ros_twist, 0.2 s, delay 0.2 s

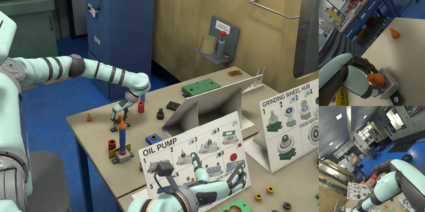R 455 -359 1327, 58 81 -7, 81 -59 -7, 81, tips 13 -10 103, 18 89 104, 3 90 105. L 445 341 910, 0 0 -100, 99 17 0, 26, tips 13 -19 105, 21 -57 105, 5 -58 106. Base. Camera 149 -716 1788, 34 74 -59, 92 -38 6

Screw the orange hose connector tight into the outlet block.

right_twist: {linear: {x: 0.000, y: 0.003, z: 0.001}, angular: {x: 0.00, y: 0.00, z: 0.00}}
right_gripper: {position: 0.081}
right_thumb: {thumb_x: 0.000, thumb_y: 0.000, thumb_z: 0.000}
right_index: {index_x: 0.000, index_y: 0.000, index_z: 0.000}
right_middle: {middle_x: 0.000, middle_y: 0.000, middle_z: 0.000}
left_twist: {linear: {x: -0.002, y: 0.000, z: -0.001}, angular: {x: 0.01, y: 0.01, z: 1.94}}
left_gripper: {position: 0.030}
left_thumb: {thumb_x: -0.001, thumb_y: -0.007, thumb_z: 0.000}
left_index: {index_x: 0.000, index_y: -0.006, index_z: 0.000}
left_middle: {middle_x: 0.000, middle_y: 0.000, middle_z: 0.000}
cmd_vel: {linear: {x: 0.000, y: 0.000}, angular: {z: 0.00}}
